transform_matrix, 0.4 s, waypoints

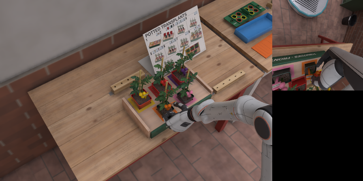R 659 21 926, 88 -5 -47, -36 58 -73, 24, tips 22 34 177, 22 98 178, 9 62 105, -14 57 94, -31 56 84. Base. Camera 56 461 2119, 54 -21 -82, -37 -93 0
matrix: -0.313 -0.357 0.880 0.659 -0.813 0.580 -0.054 0.021 -0.491 -0.732 -0.472 0.926; gripper: 0.024; thumb: 0.022 0.034 0.177; index: 0.022 0.098 0.178; middle: 0.009 0.062 0.105; ring: -0.014 0.057 0.094; little: -0.031 0.056 0.084
base: 0.000 0.000 0.000

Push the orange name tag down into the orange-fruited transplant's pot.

matrix: -0.313 -0.357 0.880 0.676 -0.813 0.580 -0.054 0.010 -0.491 -0.732 -0.472 0.923; gripper: 0.025; thumb: 0.021 0.034 0.177; little: -0.030 0.056 0.084
